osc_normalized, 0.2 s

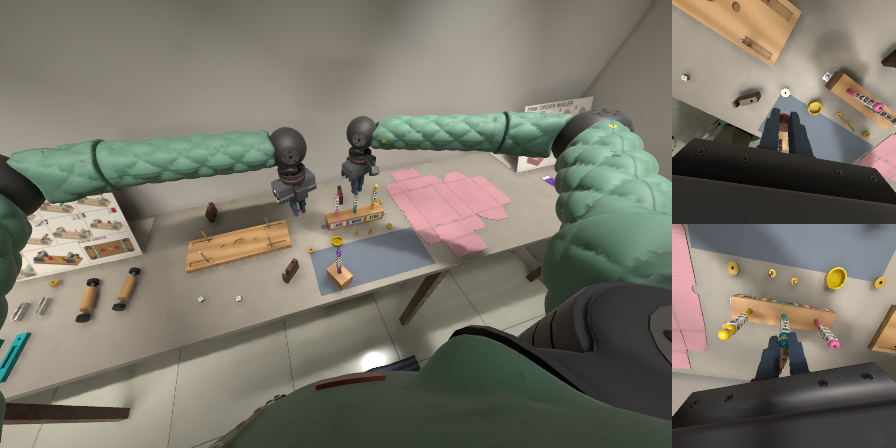R 702 -281 169, 0 0 -100, -37 93 0, 13. L 623 -62 207, 0 0 -100, 32 -95 0, 13. Base. Head -17 49. Camera 139 -27 694, 62 -20 -76, -30 -95 0

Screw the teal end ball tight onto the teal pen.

[0.002, -0.006, 0.000, 0.001, 0.001, -0.664, 0.94, 0.000, 0.000, 0.000, 0.000, 0.000, 0.000, 0.85, 0.000, 0.000, 0.000, 0.000, 0.000]
